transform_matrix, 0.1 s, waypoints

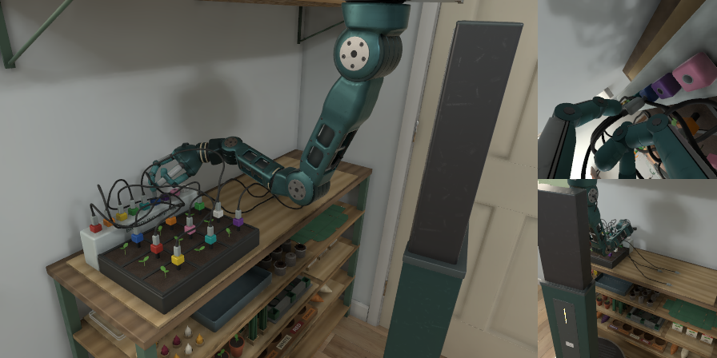R 617 58 1014, 46 69 -55, -86 19 -47, 26, tips 0 -17 148, -19 -11 99, -22 13 152. Base. Camera -101 779 1476, 41 -82 -41, -89 -46 3
matrix: 0.219 -0.861 0.460 0.617 -0.693 0.195 0.694 0.058 -0.687 -0.471 -0.554 1.014; gripper: 0.026; thumb: 0.000 -0.017 0.148; index: -0.019 -0.011 0.099; middle: -0.022 0.013 0.152
base: 0.000 0.000 0.000

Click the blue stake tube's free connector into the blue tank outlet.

matrix: 0.221 -0.863 0.454 0.617 -0.685 0.194 0.702 0.058 -0.694 -0.466 -0.549 1.014; gripper: 0.027; thumb: 0.000 -0.018 0.148; index: -0.019 -0.010 0.099; middle: -0.022 0.013 0.153
